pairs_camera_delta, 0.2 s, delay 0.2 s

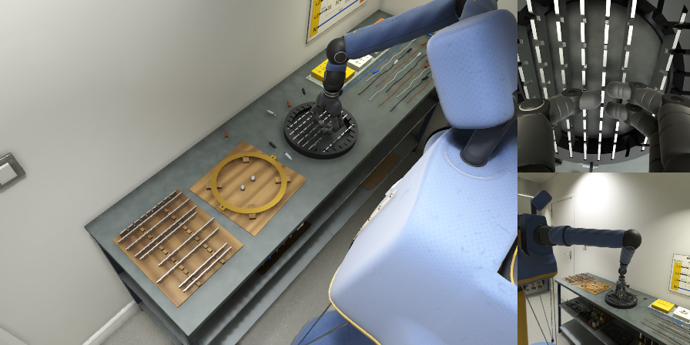R 267 -183 1667, -2 63 78, 73 54 -41, 5, tips 0 -14 159, 15 13 160, -15 13 160. Camera 1233, 0 -62 -79

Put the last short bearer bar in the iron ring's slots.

position x=-7 y=-8 z=-17 grip=+1 thumb thumb_x=+0 thumb_y=+0 thumb_z=+0 index index_x=+0 index_y=+1 index_z=+0 middle middle_x=+0 middle_y=+1 middle_z=+0
